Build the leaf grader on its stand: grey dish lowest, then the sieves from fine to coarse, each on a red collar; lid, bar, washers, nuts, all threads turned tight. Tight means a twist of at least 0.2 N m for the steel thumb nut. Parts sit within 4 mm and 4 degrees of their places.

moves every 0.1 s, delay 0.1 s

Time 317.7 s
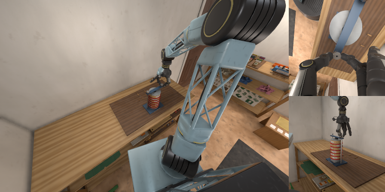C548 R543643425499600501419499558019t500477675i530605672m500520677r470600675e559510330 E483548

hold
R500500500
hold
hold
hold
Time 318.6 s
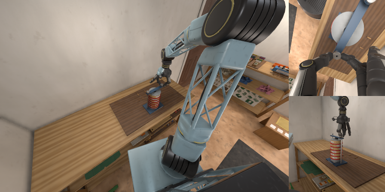C548 R543643425499600500412499548020t500477675i530604673m500520677r470599675e560511330 E483548

R500498498500459500500t500499500m500500499
R500499499500455500500m500499499
R500500500500454500500t500498500i500501499m500501500r500501499
R500500501500454500500i500502499m500501500
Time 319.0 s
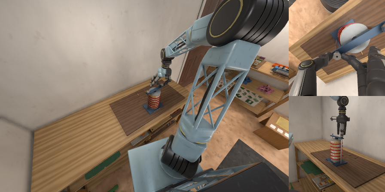C548 R542643425500600500400500491024t500475675i530604673m500523677r470600675e564511330 E483548

R500500500500454500500t500497500e519506502
R500500500500454500500t500499500
R501500500500454500500i500509494m500501500r500508495
R500500500500455500500t500499500i500508495r500514491
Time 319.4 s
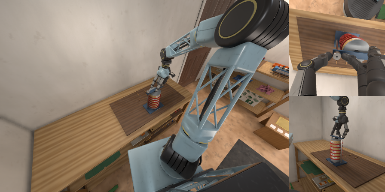C548 R542642425500600500429500429028t500473675i530604673m500524677r470601674e572513331 E483548

R499500500500454500500i500508495m500501500
R499501500500453500500i500507495m500501500r500512492
R500501500500454501500i500507494r500509493
R500502499500461501500t500499501m500501501r500508494e533515505
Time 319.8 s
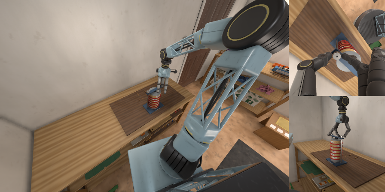C548 R542643425500600500492500400030t500472675i530613667m500525677r470615665e580516332 E483548

R499501499500470500500i500505496r500505496e539520507
R500501500500484500500i500507495
Rr500504496
Ri500505495
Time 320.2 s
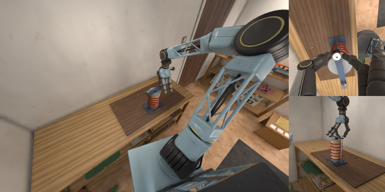C548 R542643425500600500537500407032t500471676i530616664m500526678r470622659e592523334 E483548

R500500500500500500500i500506495
R501500500
hold
R499499500500501500500t500503500m500497500e502501500
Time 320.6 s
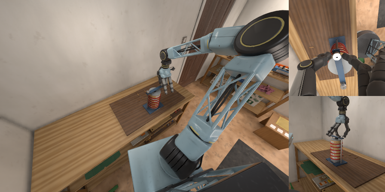C548 R542643425500600500537500407032t500471676i530624658m500526678r470624657e593523334 E483548

R499500500500504500500t500506500m500494500e504502500
R499500499500506500500e505503500
R500500499500507500500t500506500m500494500e505503501
R500500500500507500500t500506498m500491497r500499501e505503501
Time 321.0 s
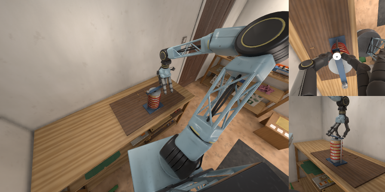C548 R542643425500600500533500405025t500475676i530624657m500523679r470624657e594524334 E483548

R500500500500507500500t500516494i500497503m500477490r500495505
R500500500500508500500t500525488i500493506m500463480r500493506
R500500500500508500500t500527487i500490508m500461478r500493506
R500499500500509500500t500528487m500460479r500492506
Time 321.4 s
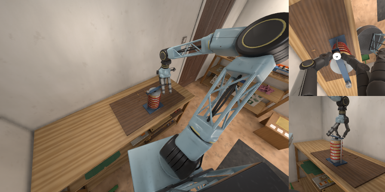C548 R542643425500600500522500402020t500477676i530622660m500520678r470621660e594524334 E483548

R500499499500509500500t500527488i500492506r500492506
R500499499500508500500i500492505r500492506
R501499499500508500500i500492505r500492505
R501499499500509500500i500492505r500492505
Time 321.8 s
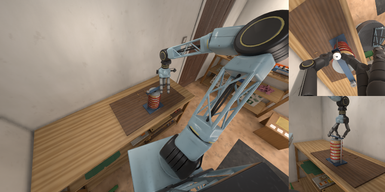C548 R542643425499600500509500400019t500477675i530611668m500520677r470612667e592523334 E483548

R500499499500509500500i500492505
R500499499500508500500i500492504r500494504
R501499499500508500500
R501499499500509500500
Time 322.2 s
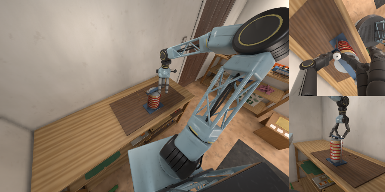C548 R542643425499600500496500400019t500477675i530602674m500520677r470604672e590521333 E483548

R500499499500509500500i500496502r500500499
R500499499500508500500
R501499499500508500500i500496502r500501499
R501499499500509499500r500496502
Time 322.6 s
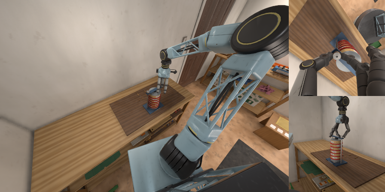C548 R542643425499600500483500401019t500477675i530596676m500520677r470601674e588520333 E483548

R500499499500509499500
R500499499500508500500e490494497
R501499499500508500500
R500499499500508500500r500498501
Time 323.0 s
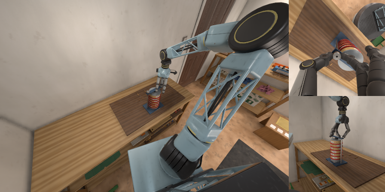C548 R542643425499600500470500404019t500477675i530595677m500520677r470598675e585519333 E483548

R500499499500509500500
R501499499500509500500
R501499499500508500500
R501499499500508500500
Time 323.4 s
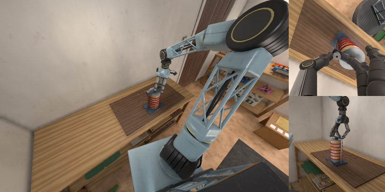C548 R542643425499600500458500409019t500477675i530595677m500520677r470596676e583518332 E483548

R500499499500509500500
R500499499500509500500
R501499499500508500500
R501499499500508499500
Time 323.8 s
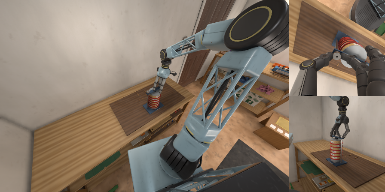C548 R542643425499600500447500415019t500477675i530595677m500520677r470596676e581517332 E483548

R500499499500507499500
R500499499500505500500
hold
R501499499500501500500
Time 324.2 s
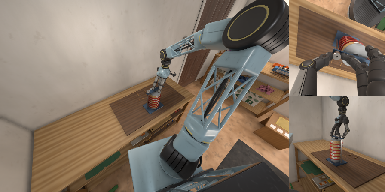C548 R542643425500600500439500421019t500477675i530595677m500520677r470596676e579516332 E483548

hold
hold
R501498499500492500500t500519492m500471487
R501498499500483500500t500506498m500491497
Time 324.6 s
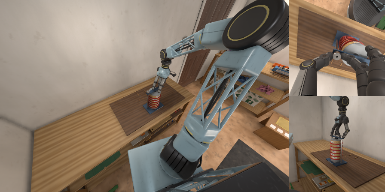C548 R542643425499600500438500422019t500477675i530595677m500520678r470596676e579516332 E483548

R501498499500474500500t500499500m500499500
R501497499500466500500m500500499
R501498499500458500500m500500499
R501500499501453500500t500500499m500500499
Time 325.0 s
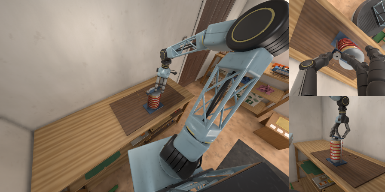C548 R542643425499600500470500405024t500475676i530595677m500522678r470596676e584518332 E483548

R500501499501457500500t500497500m500502500e526514504
R499501500500466500500t500496499m500503500
R500500500500480500500m500503500
R500500500i500504498r500504498
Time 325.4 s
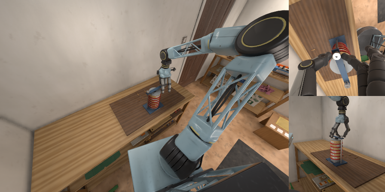C548 R542643425500600500531500405028t500473676i530595677m500524678r470596676e594524334 E483548

Rt500499500i500516491r500516491
Rt500500501i500519489r500517490
Rt500499501i500526482r500524483
R499500500500503500500t500503501i500518487m500496501e502502501
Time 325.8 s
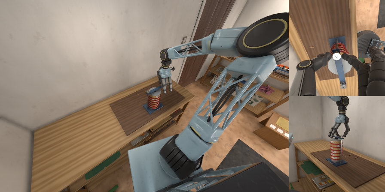C548 R542643425500600500537501407031t500471675i530607670m500526678r470608670e595524334 E483548

R498500500500506500500t500507500m500492500e504503502
R499500500500507500500t500510500m500490500e505504502
R500500500500507500500t500505500m500499500
R500500500500507500500t500503499m500493498e501501501
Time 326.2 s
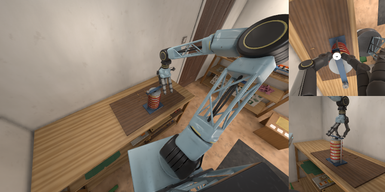C548 R542643425500600500530501405023t500475676i530625657m500522679r470624658e597525335 E483548

R500500500500507500500t500513494i500497503m500477490r500495504
R500500500500508500500t500523489i500493506m500463481r500493506
R500499500500509500500t500526488i500491508m500459478r500493506
R501499501500509500500t500526488i500492507r500492506
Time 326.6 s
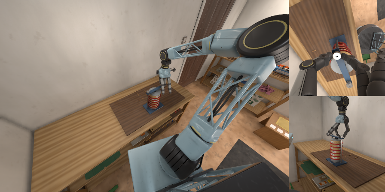C548 R542643425499600500519500402020t500477676i530622659m500520678r470621660e596525335 E483548

R501499500500509500500t500524489i500492506m500462480r500492506
R501499500500508500500i500492506r500492506
R501499500500508500500t500526489i500494504m500460479r500492505
R501499500500509500500i500495504r500492505
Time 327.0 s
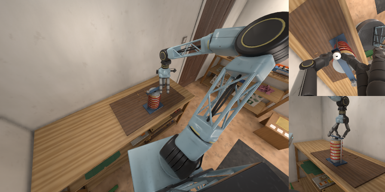C548 R542643425499600500506500400019t500477675i530612667m500520678r470612667e594524334 E483548

R501499500500509500500i500497502r500493504
R502499500500508500500i500498501r500493504
R502499500500508500500
R501499500500509500500i500502499r500495502
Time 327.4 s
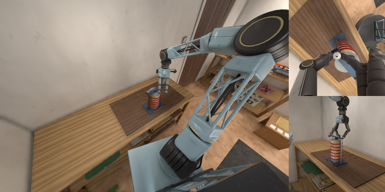C548 R542643425499600500494500400019t500477675i530606672m500520678r470603673e592522334 E483548

R502499500500509499500
R502499500500509499500r500497501
R502499500500508500500r500496502
R502499499500508500500
